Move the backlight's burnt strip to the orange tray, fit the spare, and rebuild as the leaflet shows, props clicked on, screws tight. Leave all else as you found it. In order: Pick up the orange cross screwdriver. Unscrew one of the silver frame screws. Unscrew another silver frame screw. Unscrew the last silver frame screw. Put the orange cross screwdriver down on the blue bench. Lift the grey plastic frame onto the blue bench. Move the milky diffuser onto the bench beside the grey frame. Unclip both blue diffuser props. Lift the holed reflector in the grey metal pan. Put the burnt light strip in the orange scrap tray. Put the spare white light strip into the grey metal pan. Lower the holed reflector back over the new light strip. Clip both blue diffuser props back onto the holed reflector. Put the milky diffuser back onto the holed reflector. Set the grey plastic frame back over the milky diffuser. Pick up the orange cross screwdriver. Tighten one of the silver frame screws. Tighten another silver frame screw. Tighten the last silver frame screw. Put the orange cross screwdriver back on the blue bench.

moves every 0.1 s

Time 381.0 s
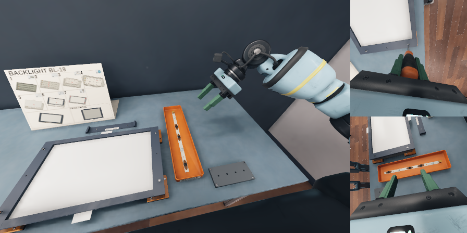C545 R529573341437577489483500599062e617550296 L373578261501600500468500405029e360547189 E490545

L500502501501559501500
L500501501501554501500e500503500
L500497501501532501500
L499493500500505501500
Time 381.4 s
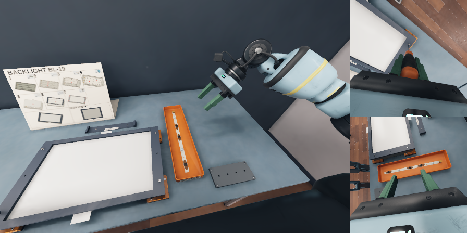C545 R529573340437577489483501599062e617550295 L373577261500600500414500449029e360547189 E490545

L499492500501476500500
L500496499500454499500
L500499499500443499500
L500500499500441500500
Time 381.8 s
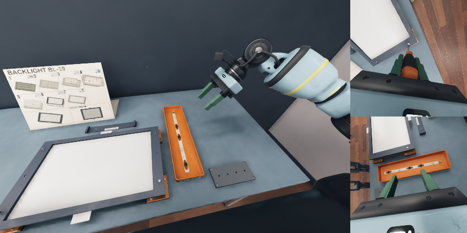C545 R529572340437577489483500599062e617550295 L373575261500600501455501411029e360546189 E490545

Re500500499 L500501499500442500500e500502500
L500501499500443499500
L500500499500443499500
L500501499499444499500
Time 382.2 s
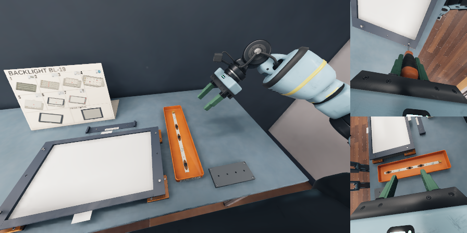C545 R529573341437577489483500599062e617551295 L373576261500600501539501408029e360547189 E490545

L501500499500444499500
Re499500500 L501500499500443499500e500502500
L501500499500443499500
L501500500500444500500
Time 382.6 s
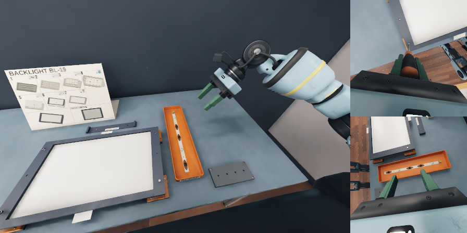C545 R529573341437577489483500599062e617551296 L373576261500600501595500469029e360548189 E490545

L501501500500444500500
L501500501500443499500
L501500501500443499500e501501501
L501500501500443499500
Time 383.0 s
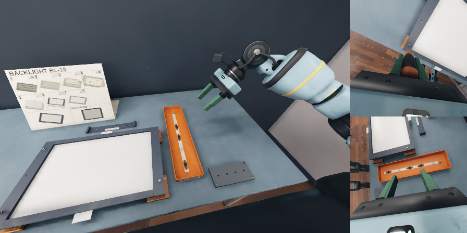C545 R529573341437577489483500599062e617551296 L374577261500600500586500551029e360547189 E490545

L501500501500444500500
L501500500500444500500
L500500501501443499500e500501499
Re501497499 L500500501501443499500
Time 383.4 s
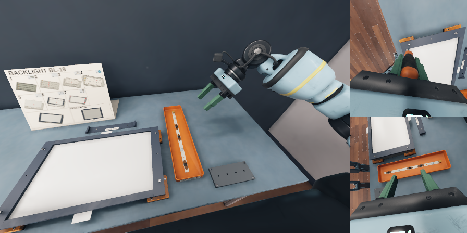C545 R529573341437577489483500599062e617551295 L374576261500600501518499598029e360546189 E490545

L500500501500443499500e500500501
L500500501500443499500
L500502501500449500500
L500503501500470500500
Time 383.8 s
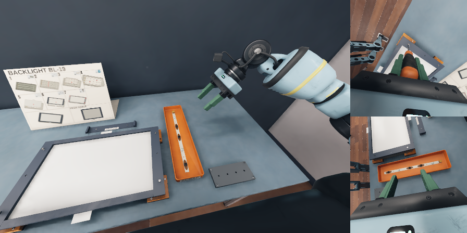C545 R529573341437577489483500599062e617551295 L374576261500600501440500580029e360546189 E490545

L500506500500490500500
L500504500500498500500
L500502500
hold
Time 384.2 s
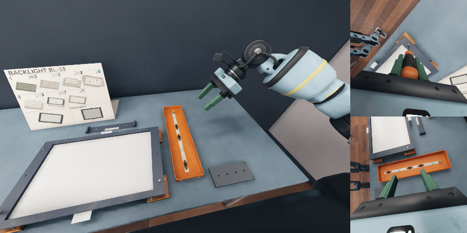C545 R529573341437577489483500599062e617551295 L374578261500600501433499574029e360546189 E490545

hold
Re499500500 L499502499500524500500e500504500
L500502499500548500500
L500502499500556501500
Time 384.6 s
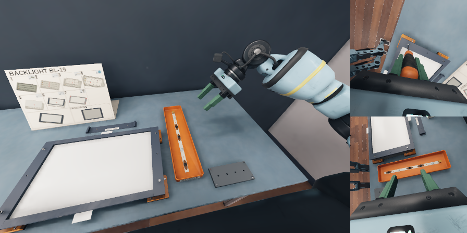C545 R529574341437577489483500599062e617551296 L374578262500600501472499596029e360548189 E490545

L500502499500557501500
L499502499500557501500
L499502499499557501500e501502500
L499502499499557501500
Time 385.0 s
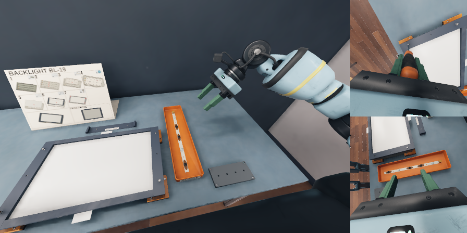C545 R529573341437577489483500599062e617551296 L374578261500600501544499590029e360547189 E490545

L498502499500557501500
L498502498500557501500
Re499500500 L498502499500557502500e500503500
L498502500499558502500
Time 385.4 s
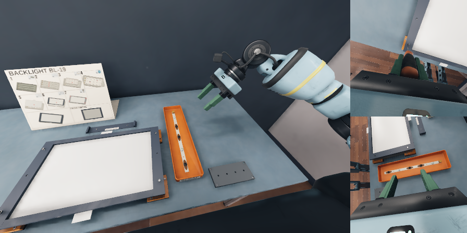C545 R529573341437577489483500599062e617552296 L374578261501600501599499515029e360548188 E490545

L498502500499557502500
L498502500500557502500
L498502500500557502500
L498502501500557501500e501501502
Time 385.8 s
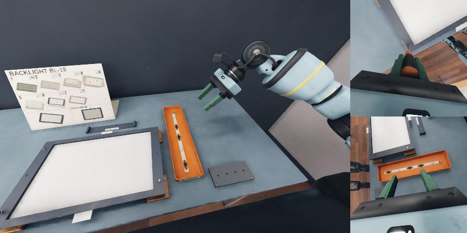C545 R529574341437577489483500599062e617552296 L373578261501600501576500435029e360548188 E490545

Re501496500 L498502501500557501500
L498502501500557502500
L499502501500557502500
L499502501500557502500
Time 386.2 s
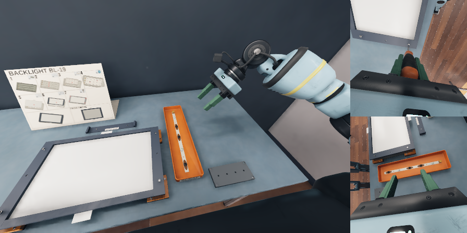C545 R529573341437576489483500599062e617551296 L373578261501600500501500400029e360548189 E490545

L499502501500557501500
L499502501500557501500e500503501
L500502501500558501500
L500501501501555501500
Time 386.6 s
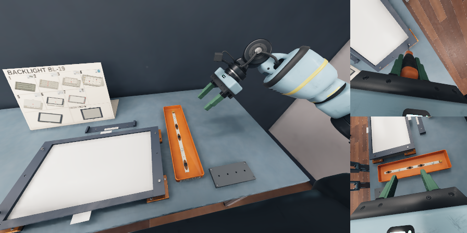C545 R529572340437577489483500599062e617550295 L373577261501600500425500434029e360547189 E490545

L500497500501535501500
L500493500500509501500
L500493500500477500500
L499496500500452499500
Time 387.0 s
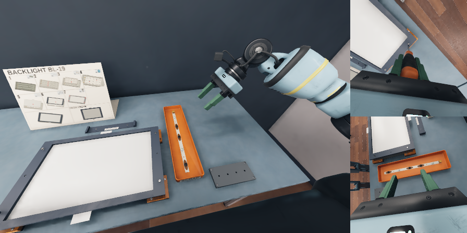C545 R529572340437577489483500599062e617550295 L373575261500600501429501430029e360546189 E490545

L499499499500442499500
Re500500499 L500500499500441500500e500502500
L500500499500442500500
L500500499500443499500
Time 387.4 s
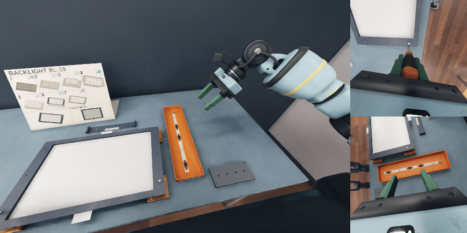C545 R529573341437577489483500599062e617551295 L373576261500600501509501400029e360547189 E490545

L500501498499444499500
L500500499500444499500
Re499500500 L501500500500444499500e500503500
L501500499500443499500
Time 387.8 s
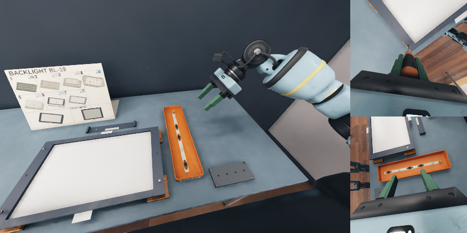C545 R529573341437577489483500599062e617551296 L373576261500600500574500432029e360548189 E490545

L501500500500443500500
L501501499499443499500
L501500500500444499500
L501500500500443500500
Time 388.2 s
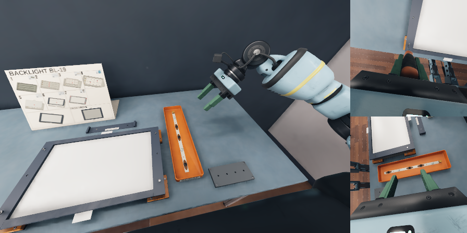C545 R529574341437577489483500599062e617552296 L373577261500600500598500521029e360547189 E490545

L501500501500443500500e501501501
L501500501500443499500
L501500501500444499500
L501500501500444499500
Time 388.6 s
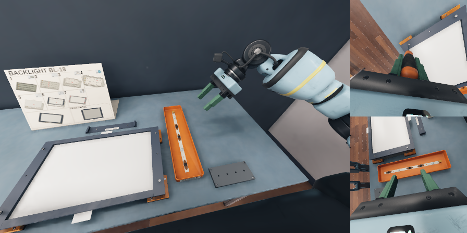C545 R529573341437577489483500599062e617551296 L374577261500600500548500588029e360547189 E490545

L501501501500443500500e500501500
Re501497499 L500500501501443500500
L500500501501444499500e500501500
L500500501500444499500
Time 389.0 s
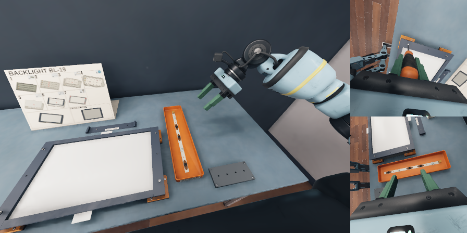C545 R529573341437577489483500599062e617550295 L374577261500600501465499594029e360546189 E490545

L499502500499449499500
L500503501500469500500
L500506500
L500504500
